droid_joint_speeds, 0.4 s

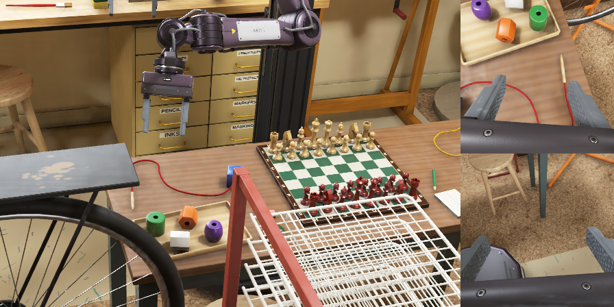R joints 14 60 -45 124 -44 -8 -140, 355 -56 160, 16 72 -67, 98 -19 3, 110. L joints -13 29 28 105 -31 -81 -97, 413 568 158, 20 54 -82, 94 -34 0, 70. Torso joints 815. Camera 764 1963 1062, -29 -78 -56, -95 30 7

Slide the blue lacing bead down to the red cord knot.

[0.00, 0.00, 0.00, 0.00, 0.00, 0.00, 0.00, 0.00, 0.00, 0.01, -0.01, -0.01, 0.01, 0.01, 0.00, 0.37, 0.000]
